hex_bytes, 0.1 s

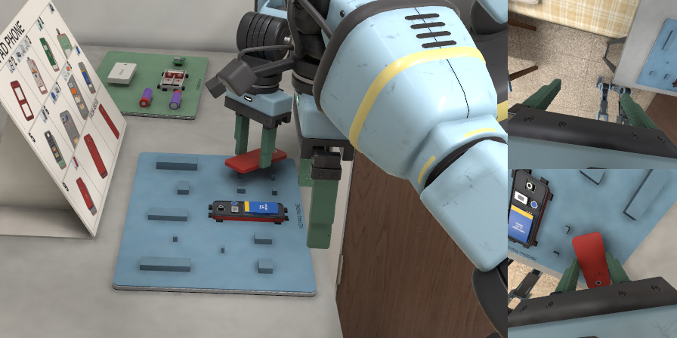R 38 619 1298, -2 100 -1, -70 -1 71, 47. L 83 391 718, 0 100 0, -2 0 100, 110. Base. Camera 1467, 3 45 89, 100 -6 0

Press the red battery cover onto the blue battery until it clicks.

8567BD80281A7FF60D9DA800800800800800800000800800800
